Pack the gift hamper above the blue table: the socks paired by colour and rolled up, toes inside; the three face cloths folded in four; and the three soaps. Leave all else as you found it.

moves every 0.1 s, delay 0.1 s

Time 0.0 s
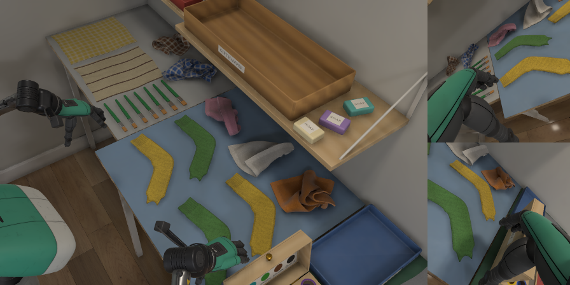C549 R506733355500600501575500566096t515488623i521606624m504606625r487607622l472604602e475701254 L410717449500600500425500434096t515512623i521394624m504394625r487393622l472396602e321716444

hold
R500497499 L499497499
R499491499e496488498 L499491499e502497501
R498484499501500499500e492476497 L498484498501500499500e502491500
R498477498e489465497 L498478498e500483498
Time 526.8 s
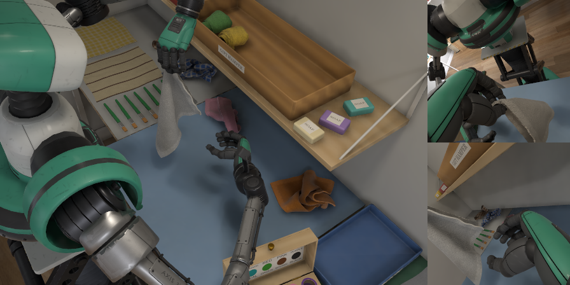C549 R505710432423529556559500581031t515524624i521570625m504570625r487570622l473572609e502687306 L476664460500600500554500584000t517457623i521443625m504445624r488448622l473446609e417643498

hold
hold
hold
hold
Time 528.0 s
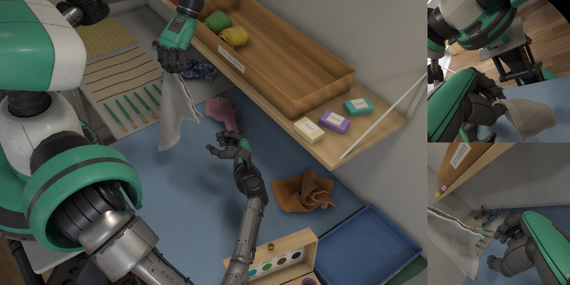C549 R505710432423529556559500581031t515524624i521570625m504570625r487570622l473572609e502687306 L476664460500600500556500583000t517457623i521443625m504445624r488448622l473446609e418643498

hold
hold
hold
hold
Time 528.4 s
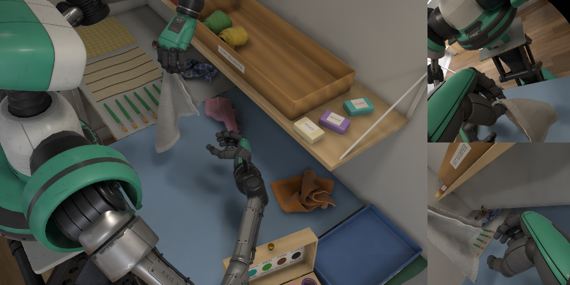C549 R505710432423529556559500581031t515524624i521570625m504570625r487570622l473572609e502687306 L476664460500600500556500583000t517457623i521443625m504445624r488448622l473446609e418643498

hold
hold
hold
hold
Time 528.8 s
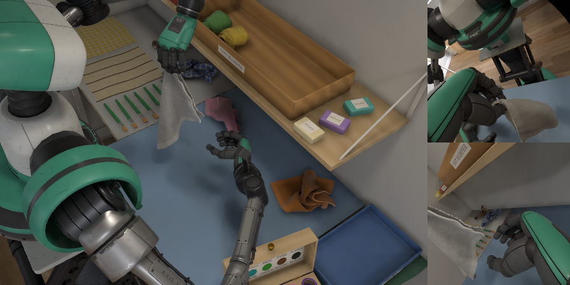C549 R505710432423529556559500581031t515524624i521570625m504570625r487570622l473572609e502687306 L476664460500600500556500583000t517457623i521443625m504445624r488448622l473446609e418643498

hold
hold
hold
hold
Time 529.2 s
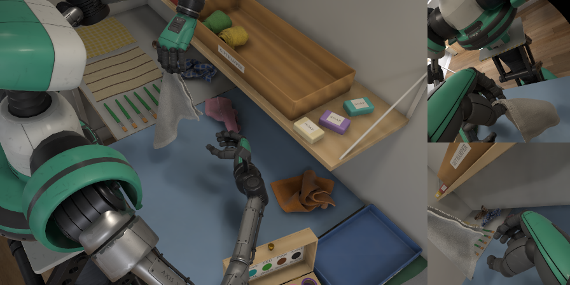C549 R505710432423529556559500581031t515524624i521570625m504570625r487570622l473572609e502687306 L476664460500600500556500583000t517457623i521443625m504445624r488448622l473446609e418643498

hold
hold
hold
hold
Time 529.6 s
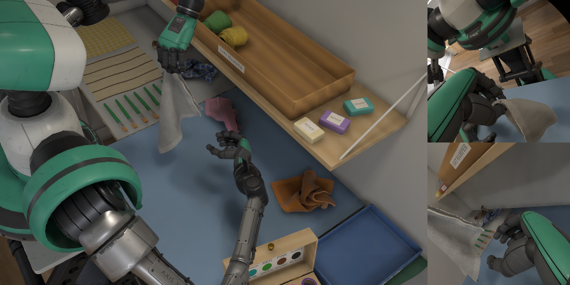C549 R505710432423529556559500581031t515524624i521570625m504570625r487570622l473572609e502687306 L476664460500600500556500583000t517457623i521443625m504445624r488448622l473446609e418643498

hold
hold
R501500504500499500500
R502500508500498500500
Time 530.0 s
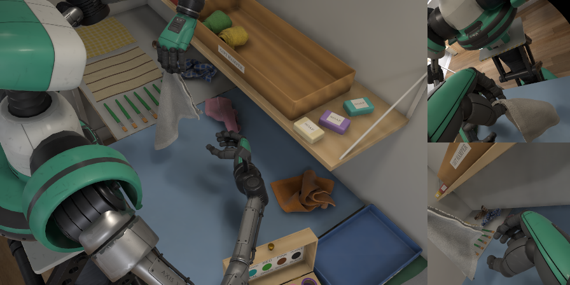C549 R506710433423529556559500581031t515524624i521570625m504570625r487570622l473572609e502687307 L476664460500600500556500583000t517457623i521443625m504445624r488448622l473446609e418643498

R504500513500498500500
R505500516500498500500i500499500m500499500 L500500500
R504500518500497500500
R504500518500497500500t500501500m500500501r500499500
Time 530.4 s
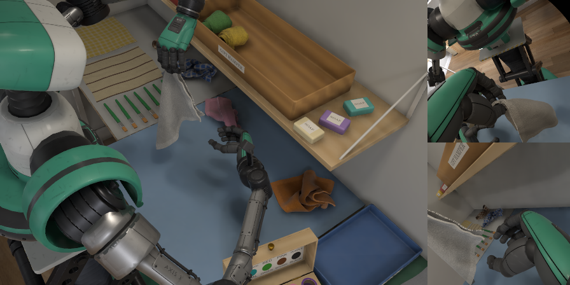C549 R507710439420529553556500583030t515524624i521569625m504569625r487570622l473572609e504690314 L476664460500600500556500583000t517457623i521443625m504445624r488448622l473446609e418643498

R504500516500497499500m500499500
R503500515500497499500m500499500
R502501515
R502501514500498500500l500499500
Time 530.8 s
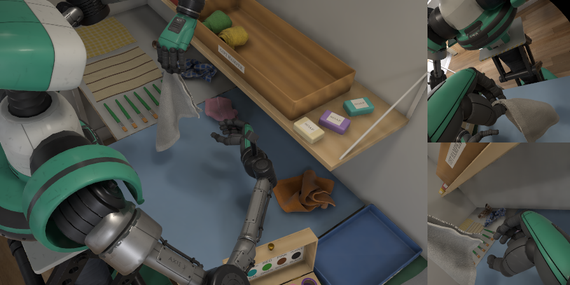C549 R508710446418529550552500585029t515525624i521569625m504568625r487569622l473572609e506692322 L476664460500600500556500583000t517457623i521443625m504445624r488448622l473446609e418643498

R500501513500497500500
R499500513500497500500
R498501512
R498501510500499499500
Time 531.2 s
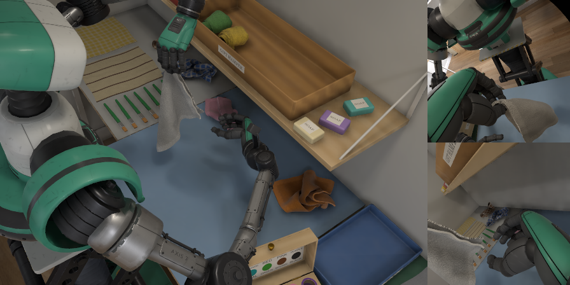C549 R508711451416529547549500587029t515525624i521569625m504568625r487569622l473571609e507693329 L476664460500600500556500583000t517457623i521443625m504445624r488448622l473446609e418643498

R497501509
R497501509
R497502509
R497502509
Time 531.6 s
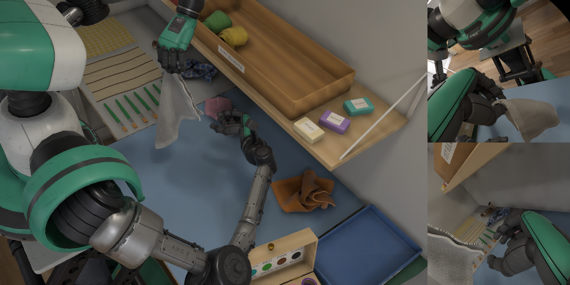C549 R507712454416529546548500588029t515525624i521569625m504568625r487569622l473571609e507694332 L476664460500600500556500583000t517457623i521443625m504445624r488448622l473446609e418643498

R496502509
R496503508
R495504507
R495503507
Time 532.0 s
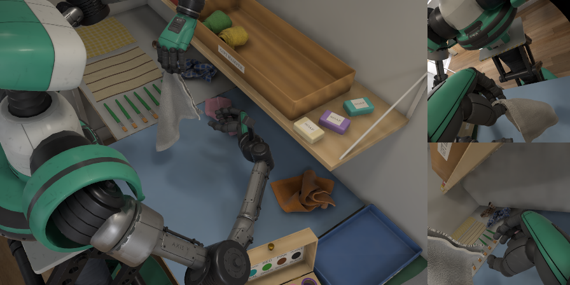C549 R505713458416529546548500588029t515525624i521569625m504568625r487569622l473571609e506694335 L476664460500600500556500583000t517457623i521443625m504445624r488448622l473446609e418643498

R496502506
R497502504
hold
hold
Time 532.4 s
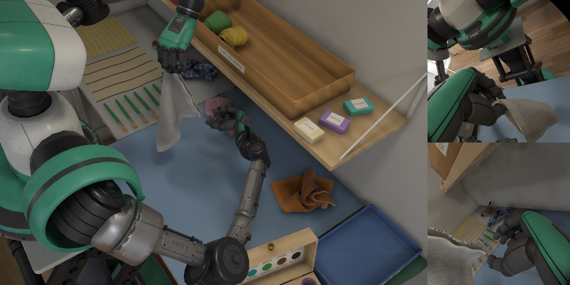C549 R504714460416529546548500588029t515525624i521569625m504568625r487569622l473571609e506695337 L476664460500600500556500583000t517457623i521443625m504445624r488448622l473446609e418643498

hold
hold
hold
hold
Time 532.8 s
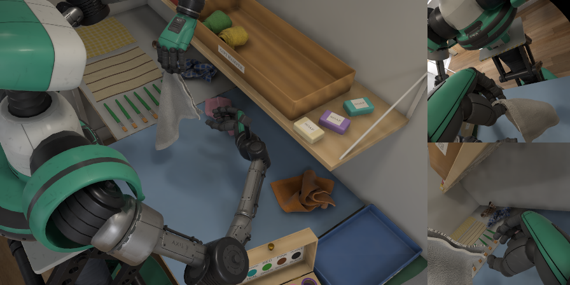C549 R504714460416529546548500588029t515525624i521569625m504568625r487569622l473571609e506695337 L476664460500600500556500583000t517457623i521443625m504445624r488448622l473446609e418643498

hold
hold
hold
hold
hold
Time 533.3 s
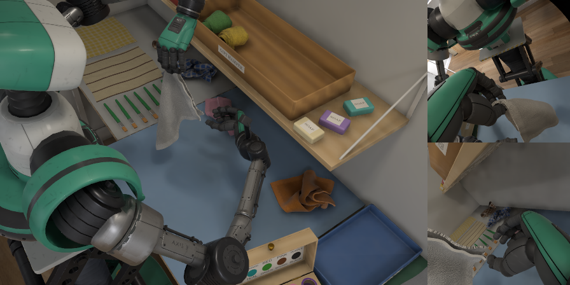C549 R504714460416529546548500588029t515525624i521569625m504568625r487569622l473571609e506695337 L476664460500600500556500583000t517457623i521443625m504445624r488448622l473446609e418643498

hold
hold
hold
hold
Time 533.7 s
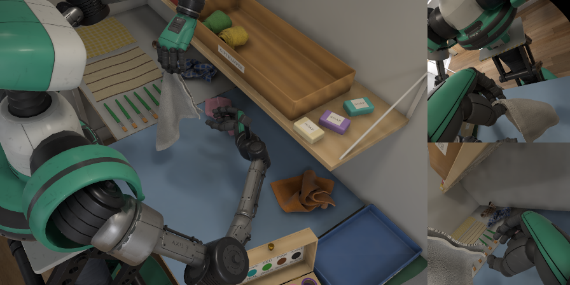C549 R504714460416529546548500588029t515525624i521569625m504568625r487569622l473571609e506695337 L476664460500600500556500583000t517457623i521443625m504445624r488448622l473446609e418643498

hold
hold
hold
R499499501
